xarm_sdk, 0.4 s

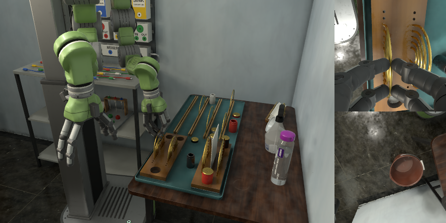R 202 -536 275, 0 0 -100, 48 88 0, 126, tips 18 -74 147, 18 74 147, -18 74 147, -18 -74 147. L 320 -185 122, 15 -3 -99, 97 -17 15, 0, tips 18 8 147, 18 -8 147, -18 -8 147, -18 8 147. Base. Camera 511 -1138 698, -14 88 -45, 99 16 -1
right.set_servo_cartesian([201.9, -536.0, 274.7, 179.8, -0.3, 151.3])
right.set_gripper_position(850)
right.move_thumb(18.4, -73.8, 146.7)
right.move_index(18.4, 73.7, 146.7)
right.move_middle(-18.4, 73.7, 146.7)
right.move_ring(-18.4, -73.7, 146.7)
left.set_servo_cartesian([320.1, -185.5, 122.5, 171.2, 0.1, 80.1])
left.set_gripper_position(1)
left.move_thumb(18.4, 8.1, 147.0)
left.move_index(18.4, -8.1, 146.7)
left.move_middle(-18.4, -8.0, 147.0)
left.move_ring(-18.4, 8.4, 146.9)
base.move(0.0, 0.0, 0.0)

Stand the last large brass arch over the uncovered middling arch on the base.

right.set_servo_cartesian([202.0, -536.1, 274.6, 179.8, -0.3, 151.3])
right.move_index(18.4, 73.6, 146.7)
right.move_middle(-18.4, 73.6, 146.7)
left.set_servo_cartesian([320.5, -185.5, 119.9, 171.2, 0.1, 80.0])
left.set_gripper_position(0)
left.move_thumb(18.4, 4.4, 145.5)
left.move_index(18.4, -2.4, 144.2)
left.move_middle(-18.4, -4.1, 145.9)
left.move_ring(-18.4, 3.9, 145.1)
base.move(0.0, 0.1, 0.0)
